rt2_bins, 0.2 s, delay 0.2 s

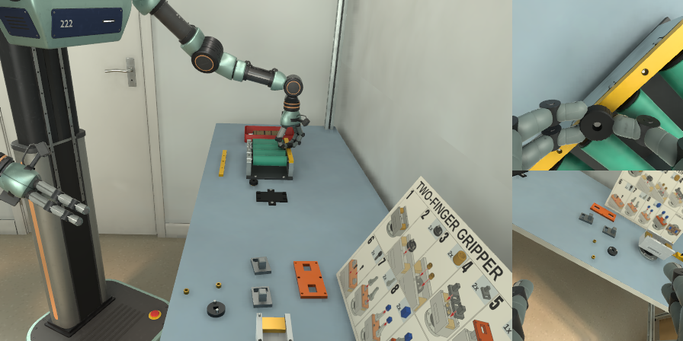R 387 -327 1003, 71 42 -56, 68 -60 41, 126, tips 0 -75 146, 12 74 147, -12 74 147. L 489 543 874, 0 0 -100, -38 -93 0, 21, tips 0 20 129, 12 -17 131, -12 -17 130. Base. Camera 989 -798 1406, -39 83 -41, 90 44 3

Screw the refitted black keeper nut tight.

0 128 128 128 128 128 128 0 128 128 128 128 128 128 128 128 128 128 128 128 128 128 43 244 128 128 128 128 128 128 128 128 128 128 128 128
